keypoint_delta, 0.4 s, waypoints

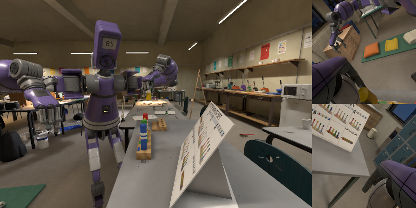R -356 146 455, 0 100 0, 85 0 -53, 24, tips 16 19 125, 15 74 126, 6 43 74, -10 41 66. L -45 64 808, 0 100 0, 81 0 59, 14, tips 14 -26 124, 15 -66 125, 6 -45 62, -11 -43 55. Base. Camera 1181, 0 15 99, 100 1 0

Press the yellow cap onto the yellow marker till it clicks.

R500500500503501498496501502t500500500i500500500m500500500r500500500 L477593504489500490509499510t502484495i503517495m500500500r500500500 B500500500
